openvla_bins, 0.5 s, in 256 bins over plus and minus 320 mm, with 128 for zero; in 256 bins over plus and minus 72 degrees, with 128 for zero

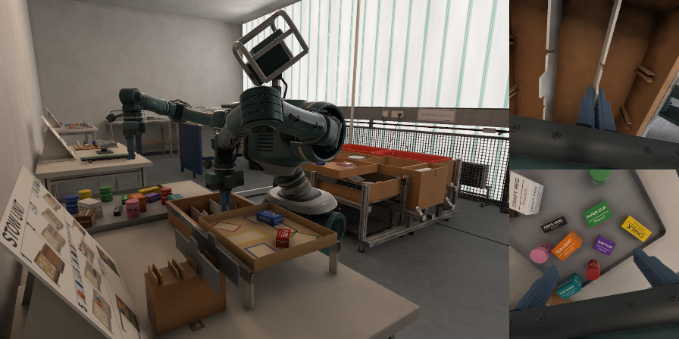R -446 -61 1182, 1 98 21, -13 -21 97, 110. L -91 124 986, 1 97 22, 84 -12 52, 2. Base. Camera 1169, -1 -98 -21

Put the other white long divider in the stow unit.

128 128 128 128 128 128 255 128 132 129 128 128 128 1 128 128 128
